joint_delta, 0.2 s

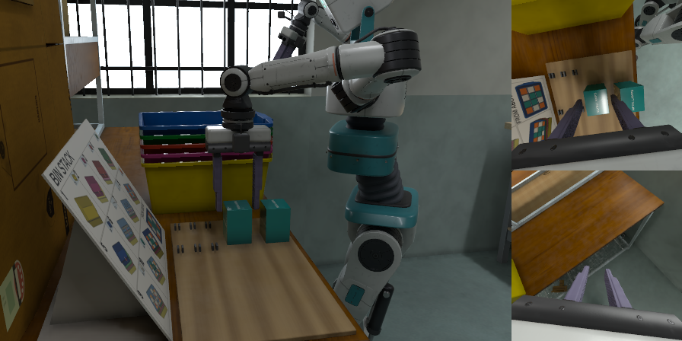R joints 145 73 -106 115 106 -94 57, 425 -327 1209, 45 9 -89, -20 -96 -20, 38. L joints 52 119 -61 114 -76 78 -61, 243 548 990, 0 0 -100, -86 -51 0, 68. Torso joints 388. Base. Camera -95 1447 1330, 30 -91 -27, -95 -32 2

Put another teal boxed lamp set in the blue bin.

L500500501499500501500494
